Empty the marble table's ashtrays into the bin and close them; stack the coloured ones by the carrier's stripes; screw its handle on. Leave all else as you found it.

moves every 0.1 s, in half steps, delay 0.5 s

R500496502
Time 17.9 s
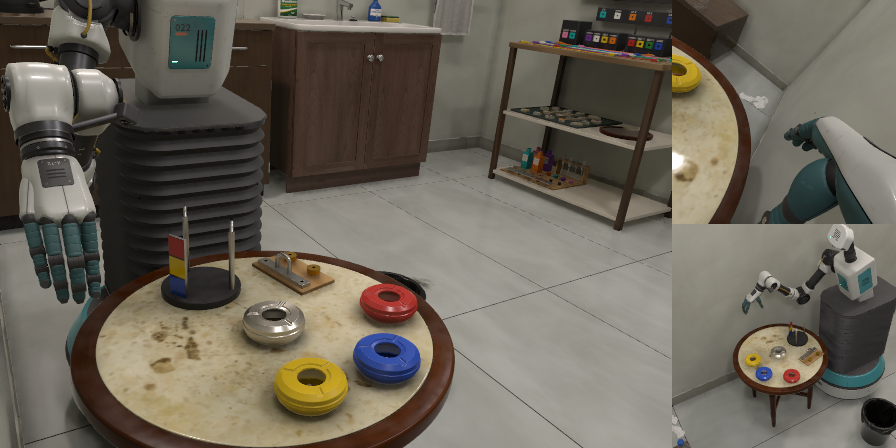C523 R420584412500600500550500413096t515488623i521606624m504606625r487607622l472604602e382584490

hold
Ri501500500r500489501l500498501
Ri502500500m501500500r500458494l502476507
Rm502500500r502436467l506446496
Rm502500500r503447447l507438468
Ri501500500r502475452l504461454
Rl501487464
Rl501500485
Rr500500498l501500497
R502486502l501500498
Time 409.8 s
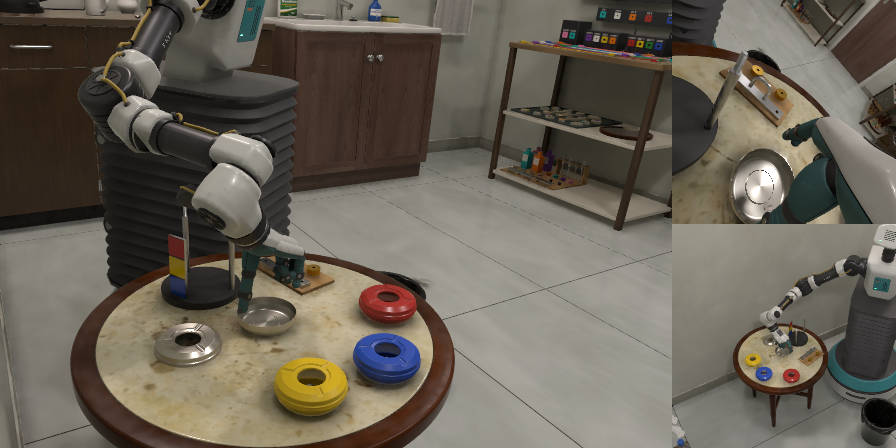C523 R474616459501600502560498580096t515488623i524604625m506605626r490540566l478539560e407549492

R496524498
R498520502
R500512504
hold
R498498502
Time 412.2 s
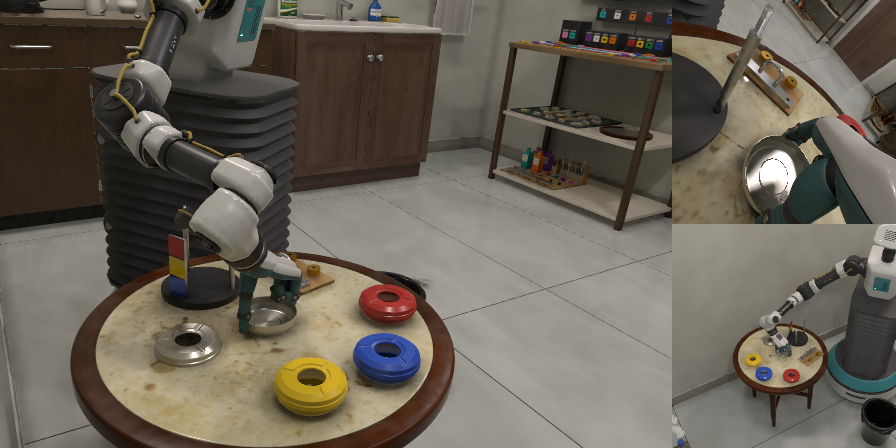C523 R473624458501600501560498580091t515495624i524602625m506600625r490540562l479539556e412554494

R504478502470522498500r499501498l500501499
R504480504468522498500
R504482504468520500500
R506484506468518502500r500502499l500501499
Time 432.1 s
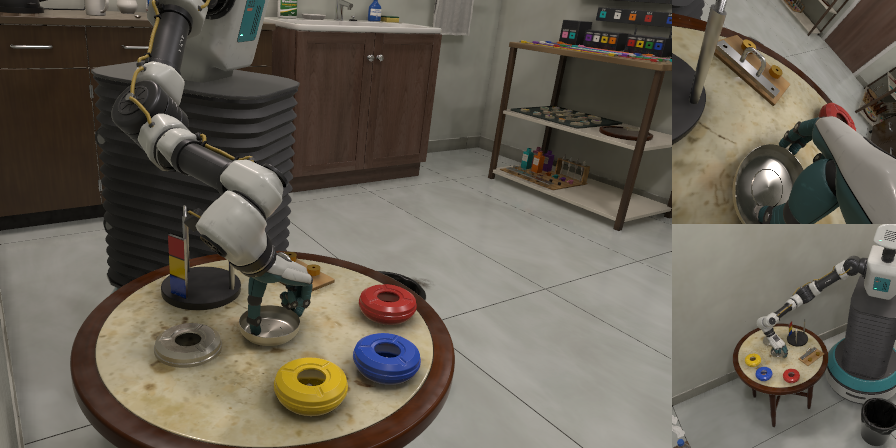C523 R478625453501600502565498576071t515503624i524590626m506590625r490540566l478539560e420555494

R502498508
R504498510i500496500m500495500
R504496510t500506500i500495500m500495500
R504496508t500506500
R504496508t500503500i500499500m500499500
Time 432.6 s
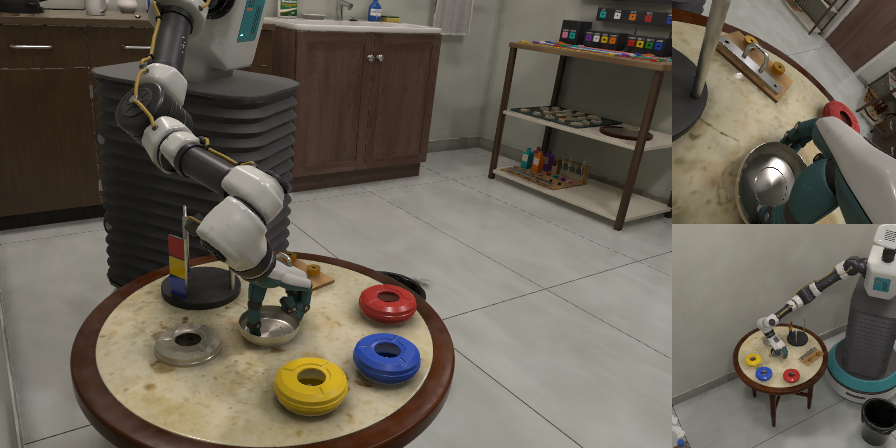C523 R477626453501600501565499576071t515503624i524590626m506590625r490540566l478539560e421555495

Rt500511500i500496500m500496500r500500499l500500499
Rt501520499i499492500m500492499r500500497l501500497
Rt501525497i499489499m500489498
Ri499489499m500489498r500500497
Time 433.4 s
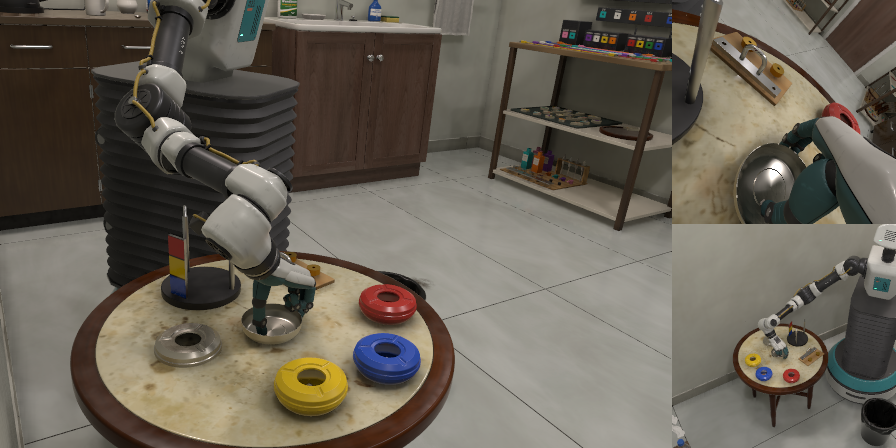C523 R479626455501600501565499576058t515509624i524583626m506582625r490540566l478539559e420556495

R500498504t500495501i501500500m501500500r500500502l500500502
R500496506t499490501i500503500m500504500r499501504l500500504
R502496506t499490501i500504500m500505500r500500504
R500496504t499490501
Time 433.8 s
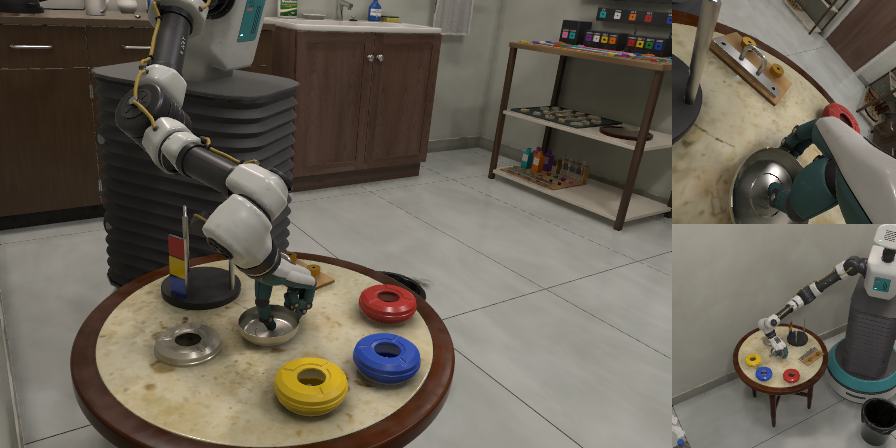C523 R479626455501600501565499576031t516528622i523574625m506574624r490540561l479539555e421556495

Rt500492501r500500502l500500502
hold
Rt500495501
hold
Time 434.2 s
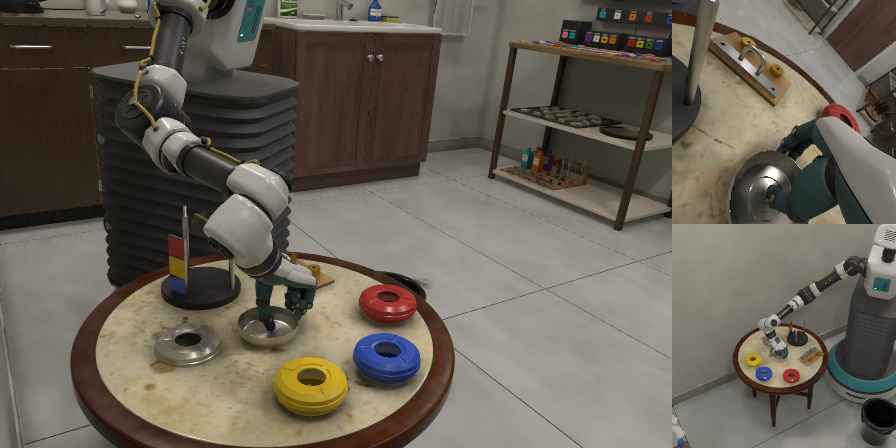C523 R479626455501600501565499576035t516524623i524574625m507573625r490540563l479539557e420556495

hold
Rt500498500
R496494502t500499500
R494482500t501500500
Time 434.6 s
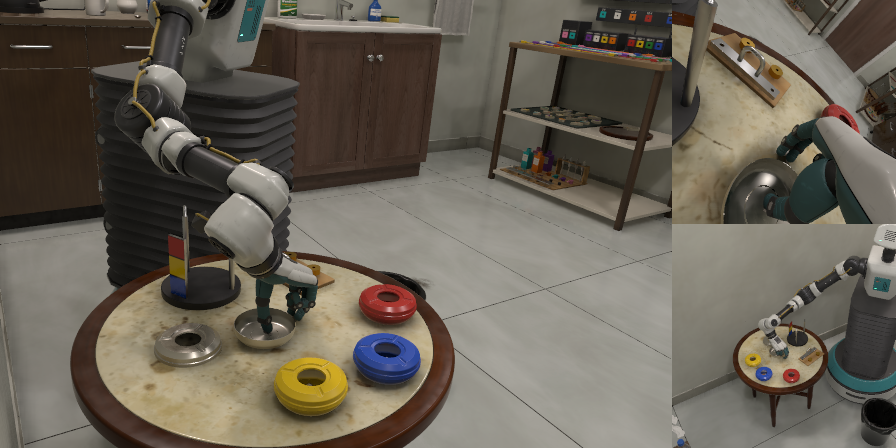C523 R480626455501600501565499576047t515515624i523577625m506577625r490540566l479539560e420556496

R490468492t501501500
R480462478t500502500
R472466470t500503500
R472474472
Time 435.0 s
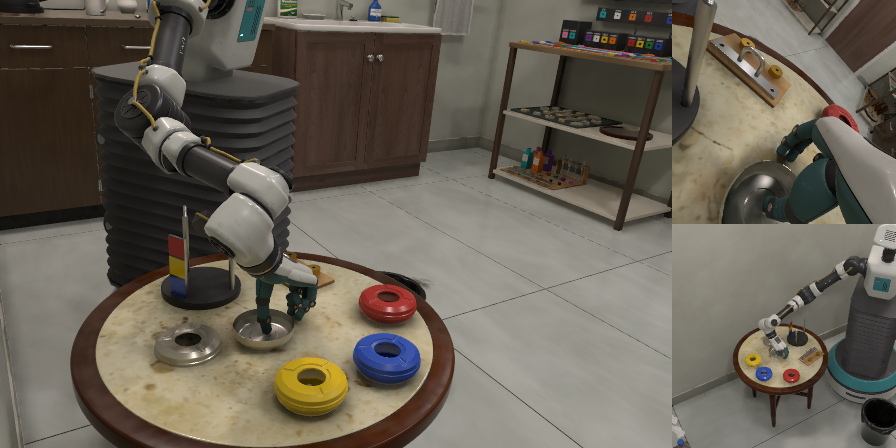C523 R480626455501600501565499576049t515513625i523577625m506577625r490540566l479539560e420556495

R480480482
R488486490
hold
hold
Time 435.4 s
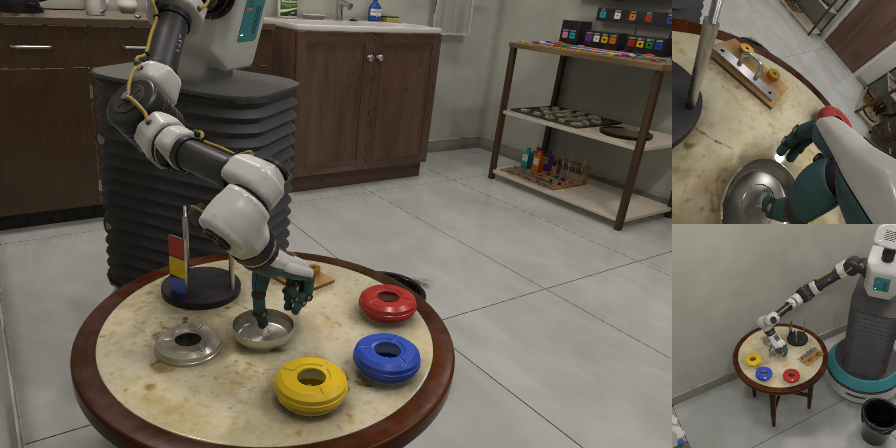C523 R478621453501600501565498576049t515514625i523577625m506578625r490540566l479539560e418553494

hold
R498496504
hold
Rt500498500i500503501m500498499
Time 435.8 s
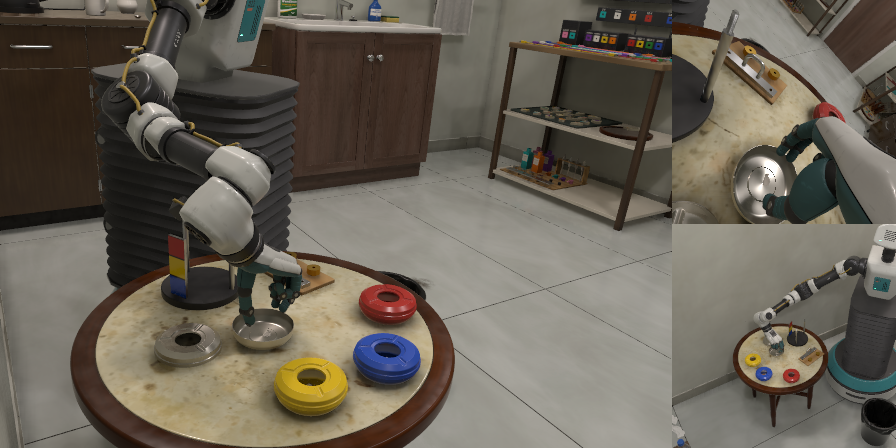C523 R473618448501600501565498576047t515516625i523577625m506578625r490540566l479539560e417550491

Rt500491501i498512502m499484491
Rt500481500i495519500m499471475
Rt500476498i495520498m500470457
Rt500480497i494517496m502482462
Rm501494478
Rt500495499i497505499m500498493
Rm500500495
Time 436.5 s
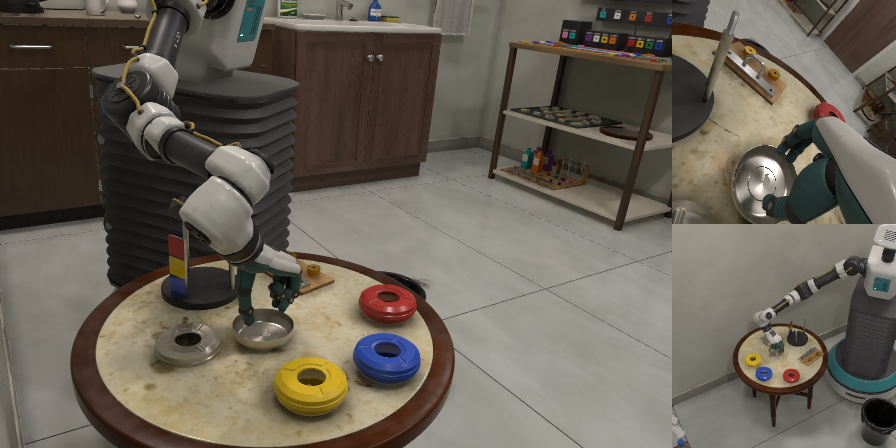C523 R473618448501600501565498576049t515514625i523582627m506573623r490540566l479539560e417550491

hold
R498496502500502500500t500511502i500490502
R500496502500510500500t500517501i500489502
R500496502500520500500t500515499i500488501
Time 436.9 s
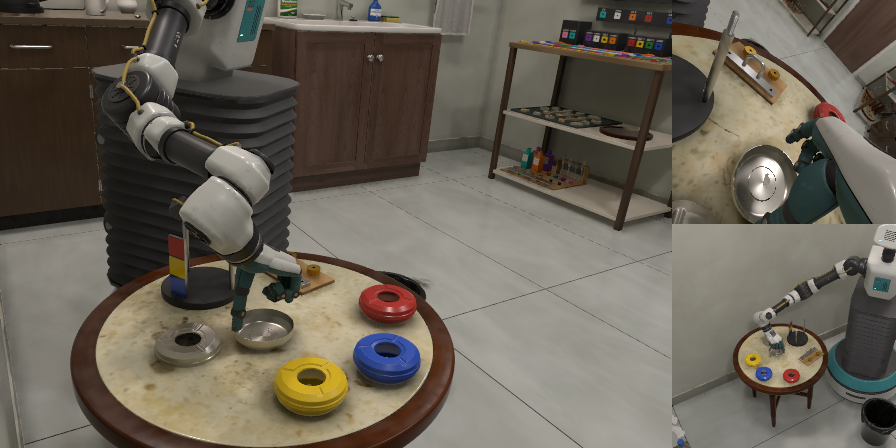C523 R473618448501600501565498576069t515489623i516604624m506544579r490540566l479539560e417550491

R500496502500526498500t500511494i500489493
R498496502498528498500t500510488i500489490
R498496502500528500500t501511485i501488483
R498496502500526500500t501510487i501489487
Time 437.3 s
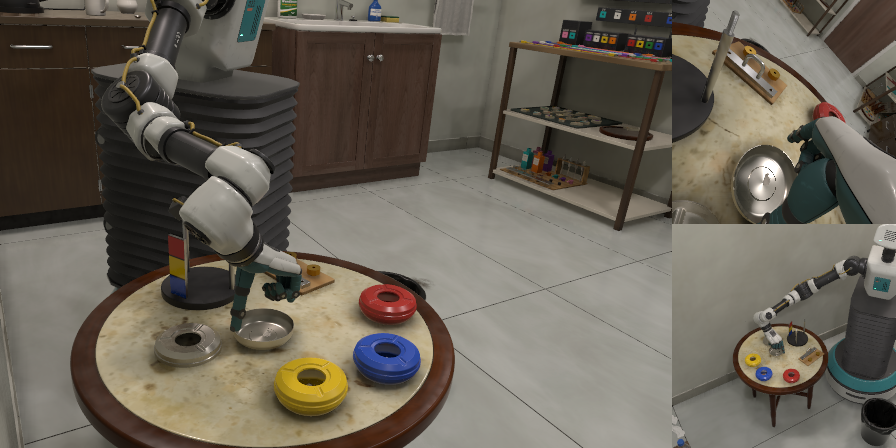C523 R473618448501600501565498576069t515489623i515603624m506544574r490540566l479539560e417550491

R500496502500526498500t501512492i501490492
R500496502500528498500t501516497i501490498
R498496502500528500500t501512499i501488500
R498496502500526500500t501507500i501490500
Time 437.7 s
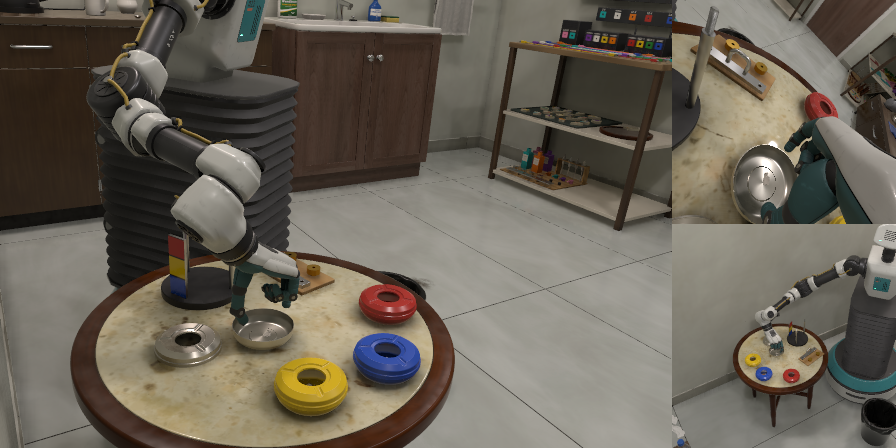C523 R473618448502600501577498564041t515508619i515586620m506544574r490540566l479539560e410548491

R500496502498526498500i501495500
R500496502498528498500t500502500i500497500
R500496502500528498500t499495499i500497499r500500499l500500499
R500496502500528500500t500498500i500499500r500499500
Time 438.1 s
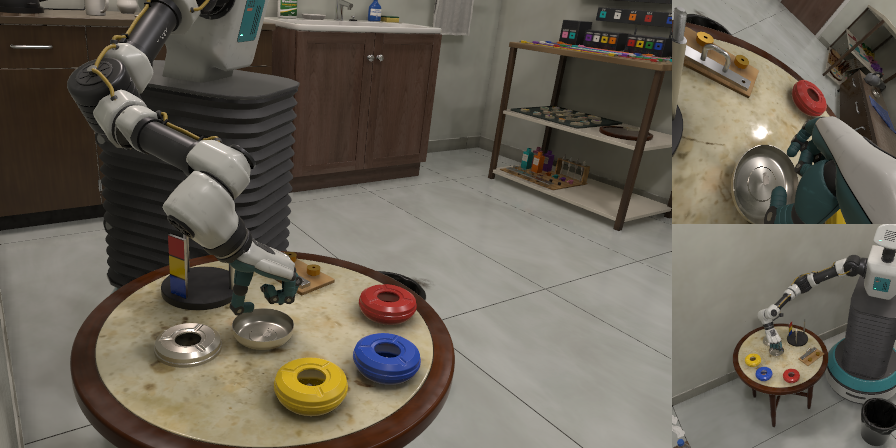C523 R474618448502600501588498548020t516523606i517572608m506544574r490540566l479539560e403545491

R500496502500526500500t500500499i500497499r500500499
R498496502500526500500t501507498i501494497m500500497r500500498l501500498
R498496500500528498500t500501500i500499500m499500500r500501500l501500500
R498496502500528498500t500501501i499502501m500500501r500500501
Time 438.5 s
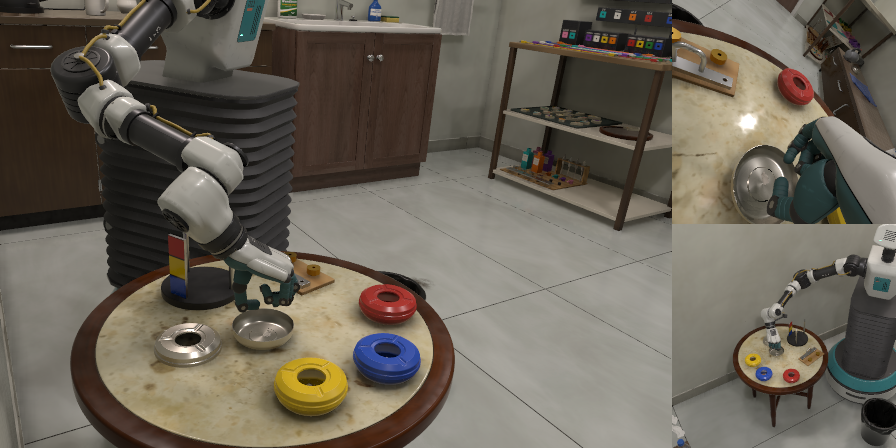C523 R474618448503600500596498530008t517531606i518563608m506544574r490540566l479539560e397541490

R500496502498526500500i499504502
R500496502498526500500l500500501
R500496502500524498500
R500496502500520498500
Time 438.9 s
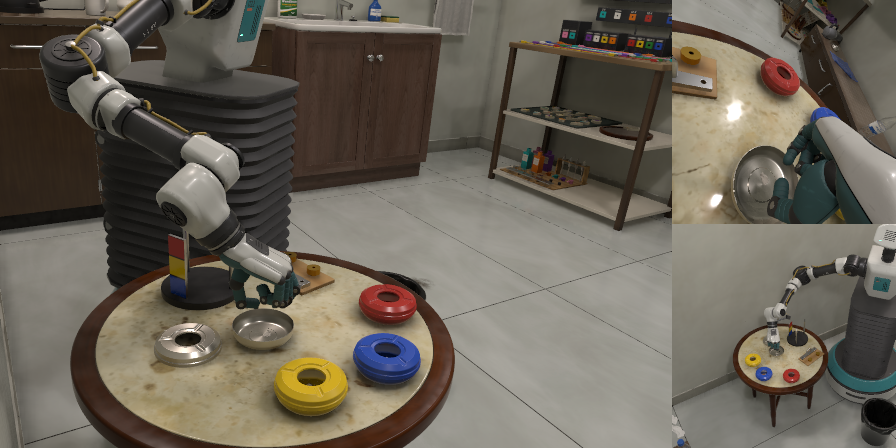C523 R474618448503600500599497513008t517530606i518561607m506544574r490540566l478539559e392537490

R500496502500514500500
R498498504
R498504502
R498514502
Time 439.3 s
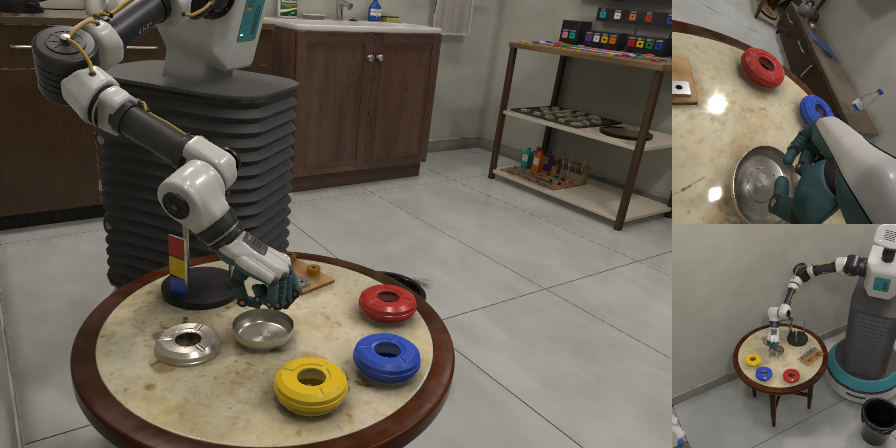C523 R474618448503600499600497491006t517532606i518562608m506544574r490540566l479539559e389535490

R498520502
R500520504
R498518504
R500514502
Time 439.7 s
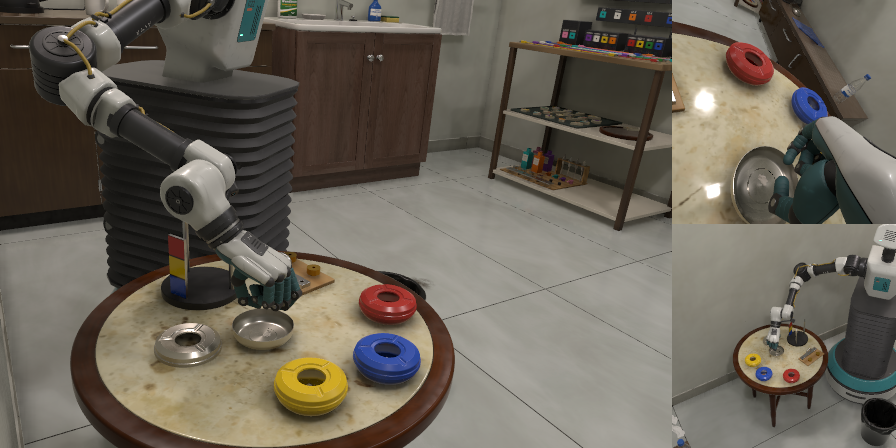C523 R474618448503600499598496481006t517532606i518562608m506544574r490540566l479539560e388535491

hold
hold
hold
hold
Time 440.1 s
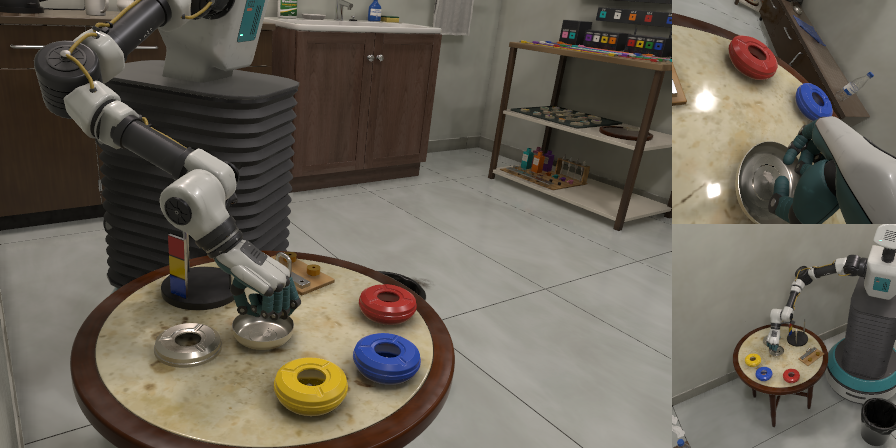C523 R474623447503600499598497481006t517532606i518562608m506544574r490540566l479539560e389542494

R498512502
R498528502
R500530504
R500516504
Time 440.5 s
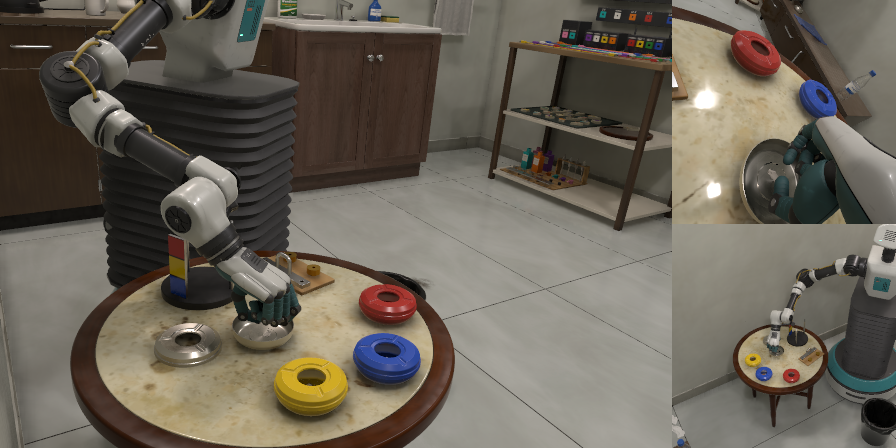C523 R474625447503600499598496481006t517532606i518562608m506544574r490540566l479539560e390545495

R500506502
hold
R498502502
Rt500498501i500502501
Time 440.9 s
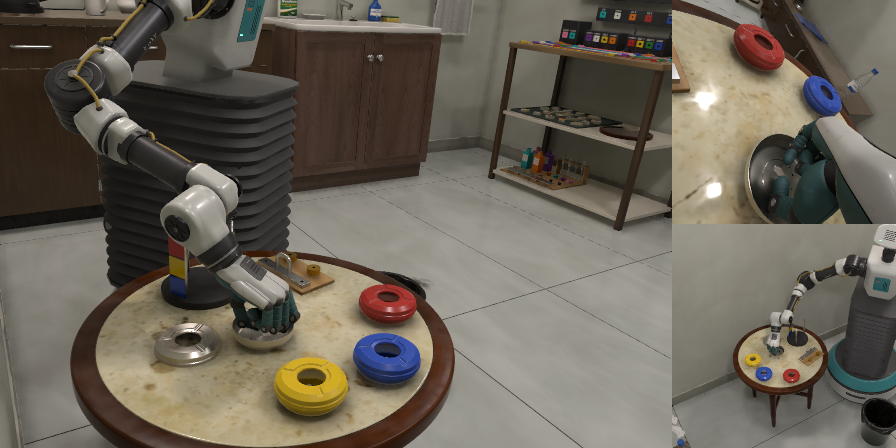C523 R474629447503600499598496481006t517532606i518562608m506544574r490540566l479539560e391548497

Rt500497501
Ri499503501
hold
Rt500496501
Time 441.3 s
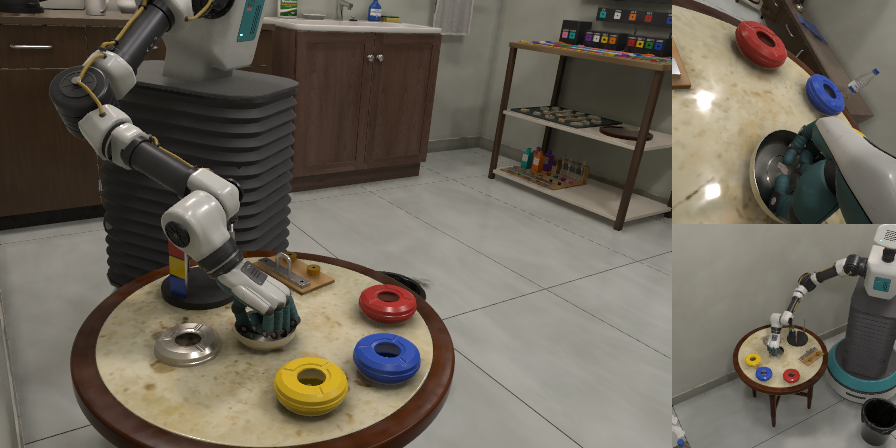C523 R474631448504600499598496481004t517533606i518561607m506544574r490540566l479539560e392551499

Ri499504501
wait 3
Rt499495501i499505501
hold
hold
Ri500502502
Rt500500501i500497501
Rt500501501i500496501
Ri500495500
Rt500503500i501495500
Rt500504500i500495500
Ri500495500
Ri500496500
Rt500502501i500496500
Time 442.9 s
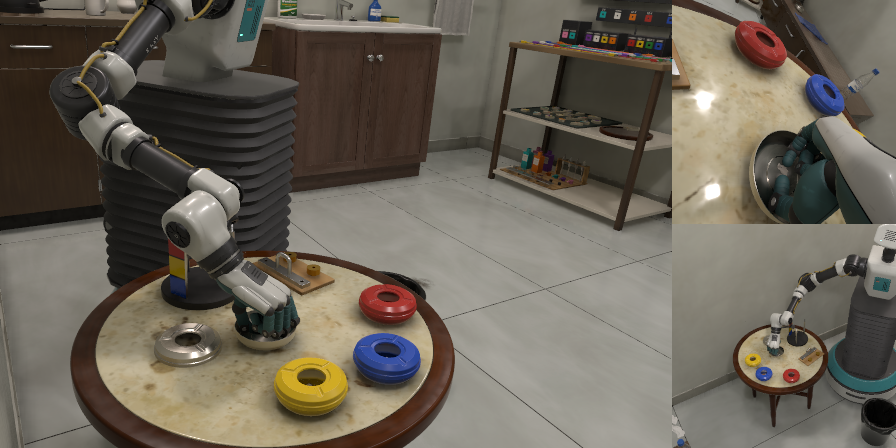C523 R475631447504600499598496481003t517533606i518558608m506544574r490540566l479539560e392551499

Rt500503501i500496500
hold
Rt500504500i500498500
Rt500501499
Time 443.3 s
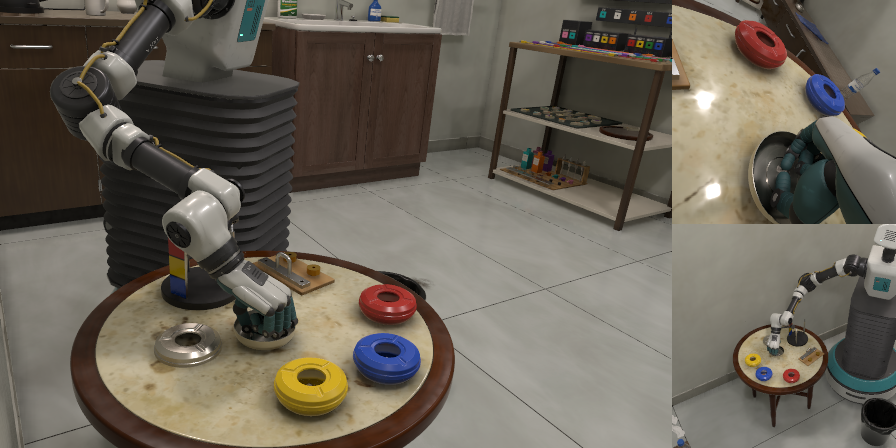C523 R475631447504600499598496481000t517537606i519554607m506543574r490540566l479539560e392551499

Rt501503498i501496498m500500498r500500498l500500499
Rt501504498m500500497r500500497l500500497
Ri501496498m500500497
Rm500500497r500500497
Rm500500497r500500497l501501498
Rm500500497l501501498
Rm500500497r500500497l501501498
R496500504m500500497l500500498
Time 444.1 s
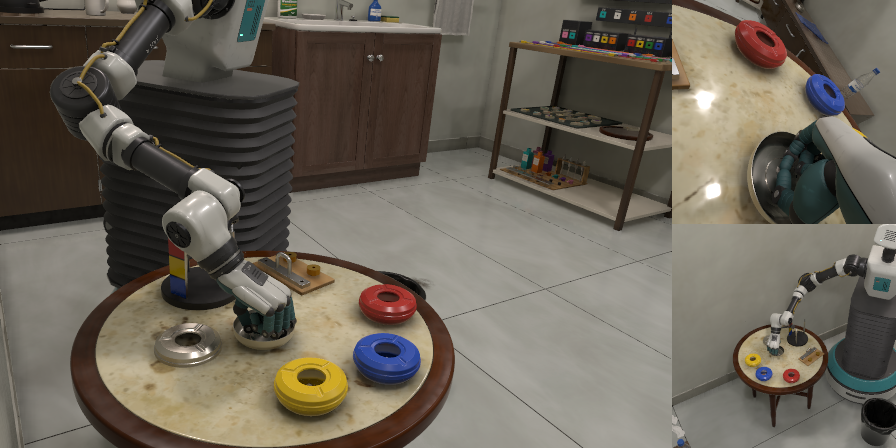C523 R475631447504600499598496481000t518539606i520551607m506544573r490540565l479539559e392551499

R496496504m500500497r500501498l500500498
R496492502r500501498
R498488502m500501498l500501498
R500484502r499501499
R500484502i500496498r499501499
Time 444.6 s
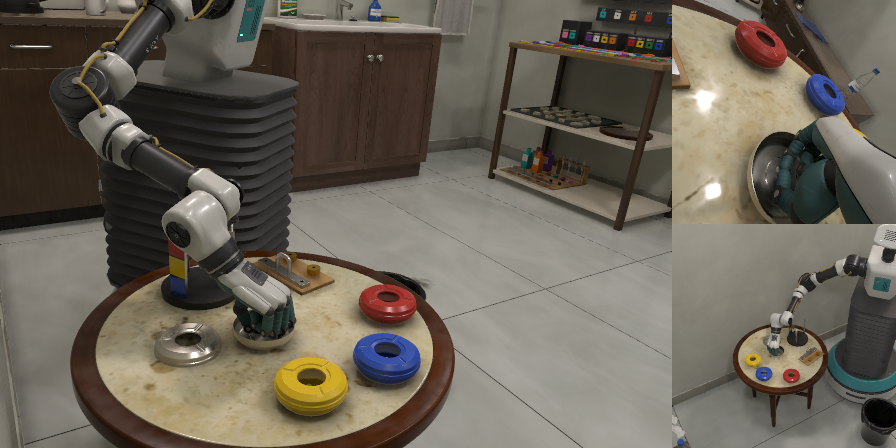C523 R474631447504600499598496481000t518540606i520551607m506544568r490540561l479540555e392551499

R498486502
hold
Rr500501500
hold
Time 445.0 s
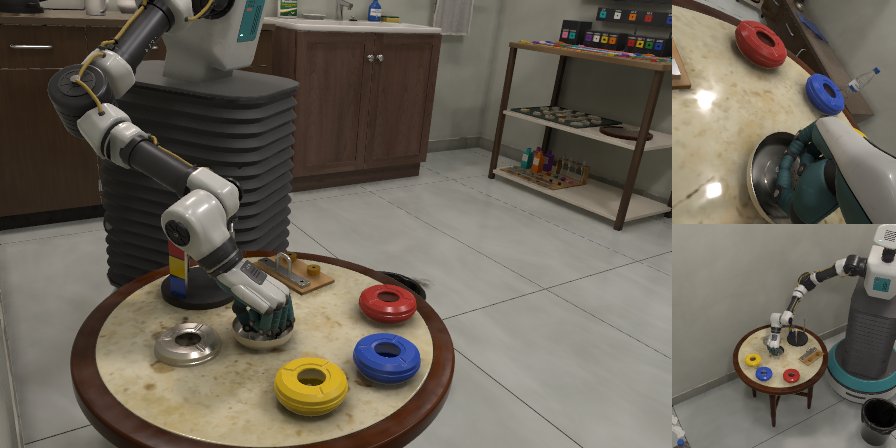C523 R474630448503600499598497481000t518540606i520551608m507544565r490541559l479540553e391550498

hold
R500500502t501505498i501495497
R500506502t501507497i502493496r500500499
R500508502t501507496m500500499
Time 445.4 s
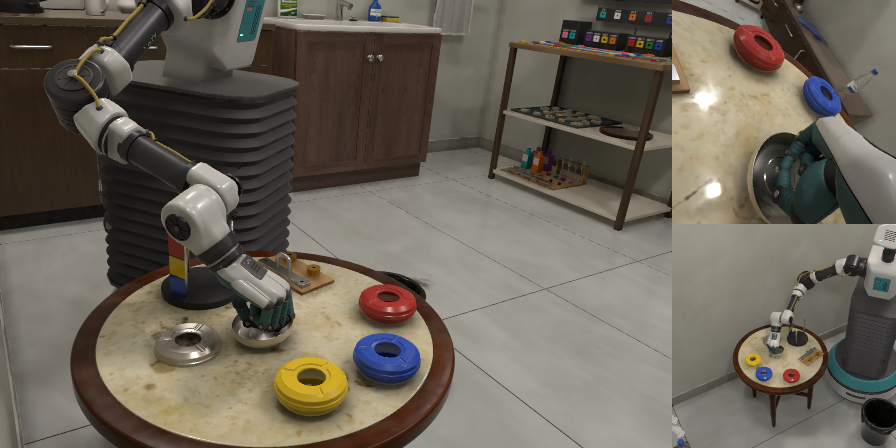C523 R474628448503600499598496481000t518540606i519551608m507545564r490542557l478541552e391548497

R500506502r500501499
R500502504t501507496i502493495r500501499l500501499
hold
R498498502500500508500
R500498502502500516500
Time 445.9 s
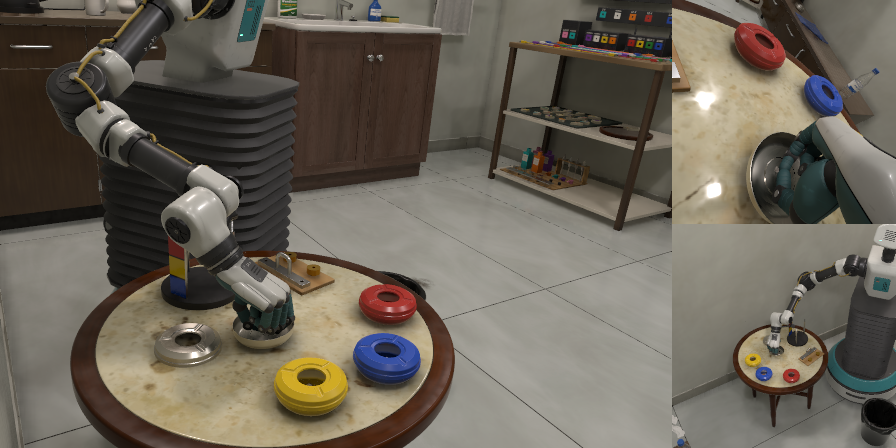C523 R474630448503600499598497481000t517540606i519551608m507545564r490542557l478541552e391549498

R500498502504500518500m500501499
R500498502504500518500
R498498502502500520500
R496500502502500522500
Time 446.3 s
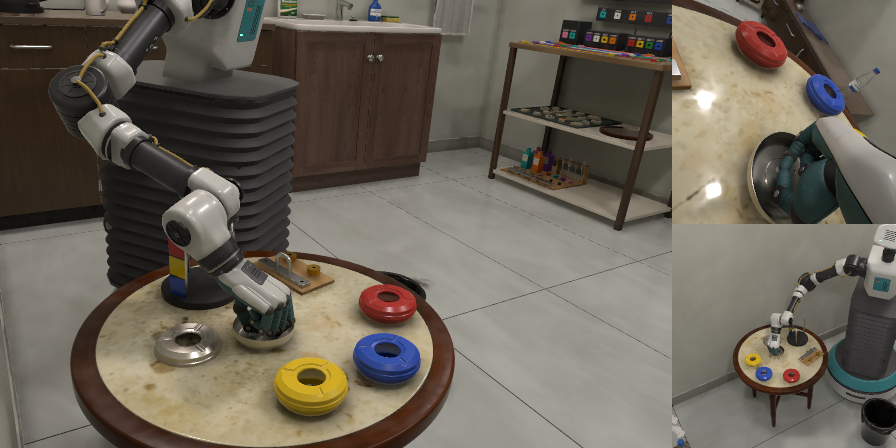C523 R474630448503600499598497481000t517540606i519550608m507545563r490543556l478542551e392551498

R494502504504500522500
R492504504504500522500
R490504504504500522500
R490506504504502522500
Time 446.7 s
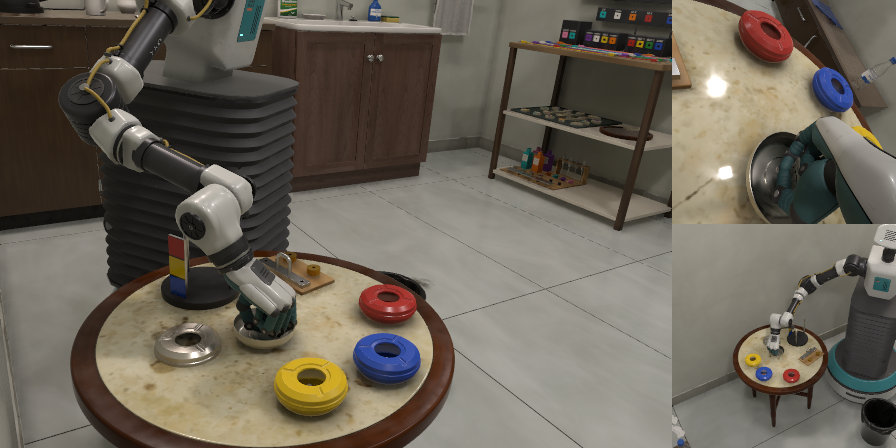C523 R474630448491600501598509481000t518540606i519550608m507545563r490543556l478542551e396554499

R494504504502502522500
R496502504502500520500
R496502504502500514500
R496504504502500508500
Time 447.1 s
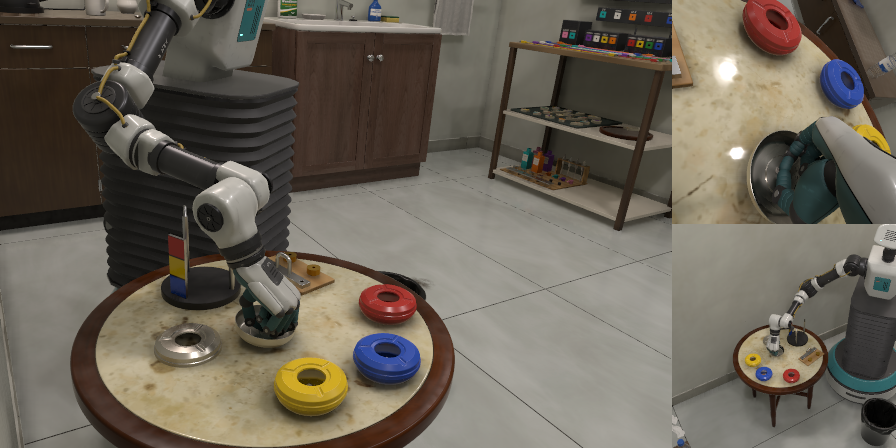C523 R473629448477597503596523482000t518540606i519550608m507546562r490543556l478542551e401557500

hold
hold
R496504504
hold
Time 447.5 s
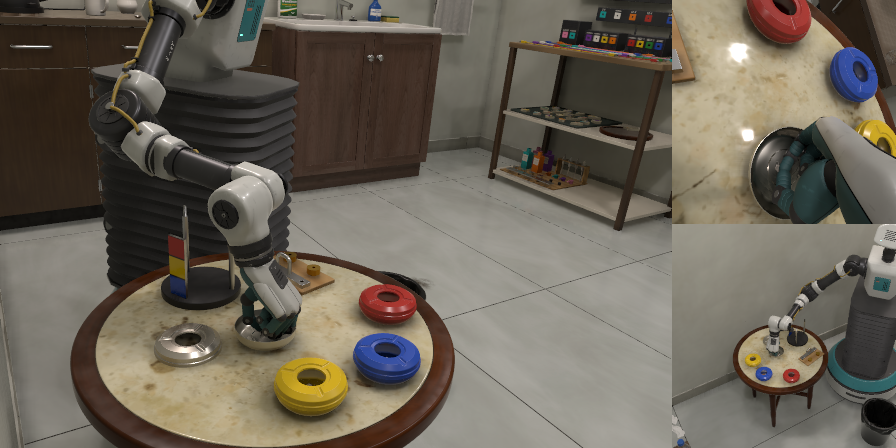C523 R472629448465594505592535482000t518539606i519550608m507546562r490543556l478542551e407560501

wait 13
Rt501508496
R496504504500500504500
R494502504502500508500
R494502506502500510500
R494500504502500512500
R494500504502500512500
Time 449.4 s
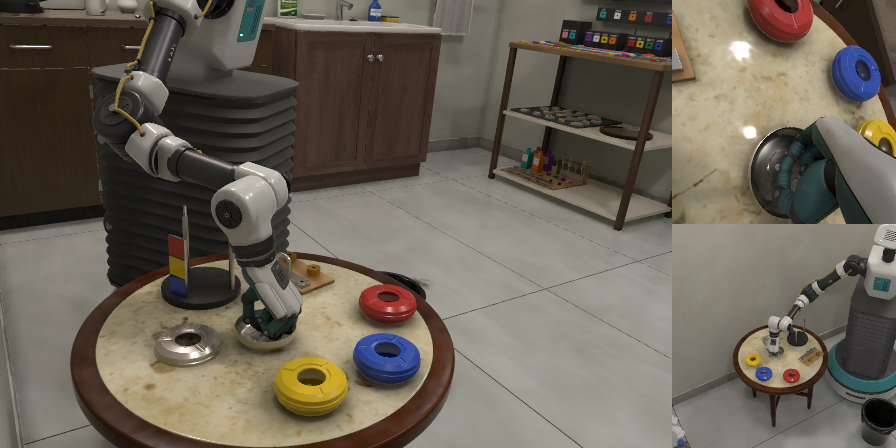C523 R472629448464593505591536482000t518539606i520549607m507545562r490543556l478542551e409561501

R494500504502500512500
R494500504502500512500
R496500504502500512500i501495497
R496500504502500512500
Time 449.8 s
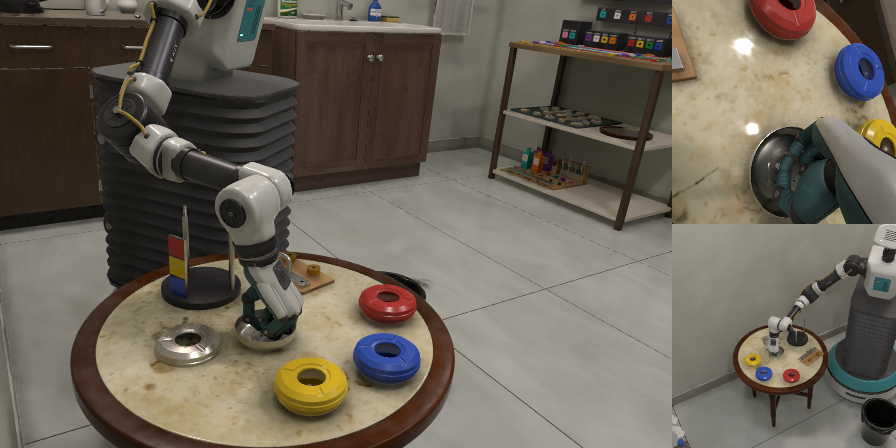C523 R471629448460592506590540482000t517540606i520549607m507545562r490543556l478542551e410561501

R496500504502500512500i501494496
R494500504502500512500
R494500506502500510500
R494500506502500510500t501506497i499497498m500500499r500501499l500500499
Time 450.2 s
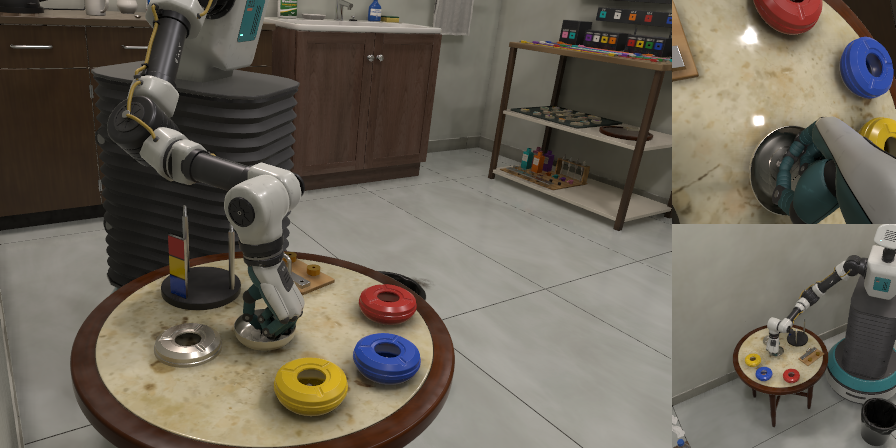C523 R471629448454588507587547483000t517540606i520549607m507545562r490543556l478542551e414563502

R496500504502500512500t501507497i499495497r500500499
R494500504502500512500t501508496m500499500l501500500
R494500502500500512500i501494496m500500501l501500501
R494500502500500512500t502508496m500500501
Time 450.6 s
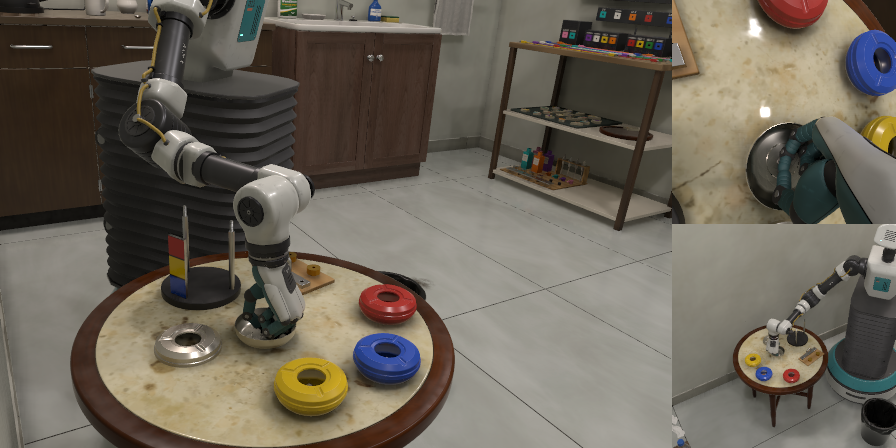C523 R470628448448585508584552483000t517540606i521549607m507546562r490543556l478542551e419564503

R494500502502500510500
R494500504502500508500
hold
R496500504500500504500
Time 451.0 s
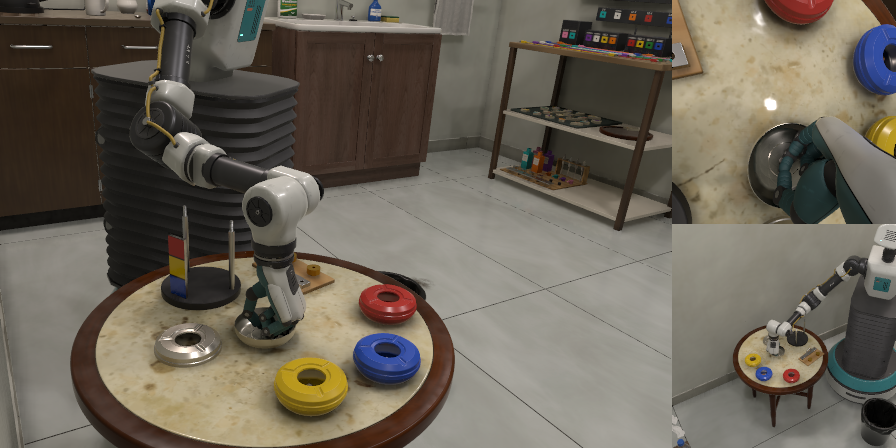C523 R470628449442581509579559484000t516540606i520549607m507545562r490543555l478542550e423564503

hold
hold
R498488502500500496500
R498478502498500488500t502505497i501498497m500500502r500499502l500499501
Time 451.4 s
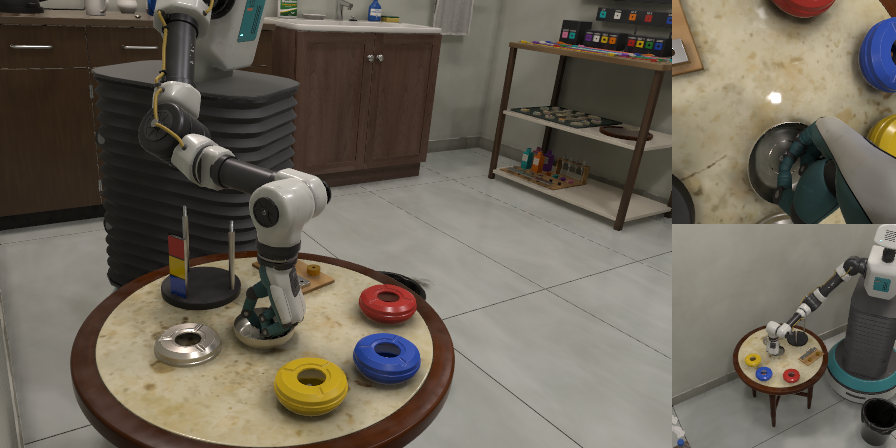C523 R469627449438577510576563484000t516540606i519549607m507545563r490543556l478542551e427565504

R500476498494500476500t501498500i499506500m500499503r500499504l501498504
R502484500494500468500t501493500i499512500m500499509r500497507l501497506
R504490500494500462500t500491501i498511501m500500506r500499505l501498507
R506492502494500460500t500493501m500500504
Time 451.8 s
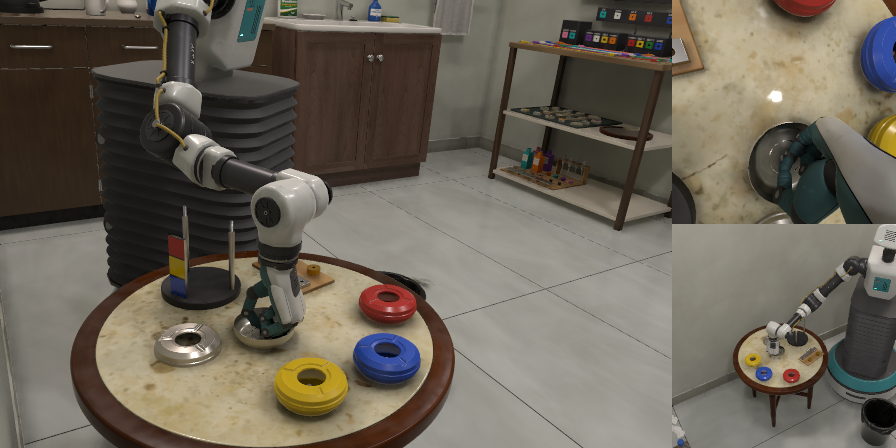C523 R469627449437577510576564484000t516540606i519549607m507545563r490543556l478542551e428565504

R504492502494500460500t500497500m499499505r500500502l500500503
R504492500494500460500m500499504r500500502
R504492500494500458500
R504492500496500460500r500500502
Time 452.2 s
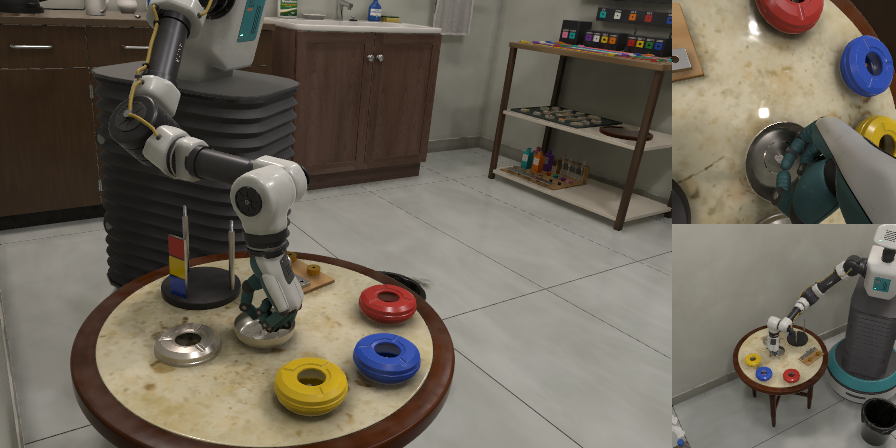C523 R470625448452587507586549483000t518536606i519557607m507544568r490541561l479540555e415562501

R502494500496500464500
R504494500496500468500
R502496502496500480500
hold
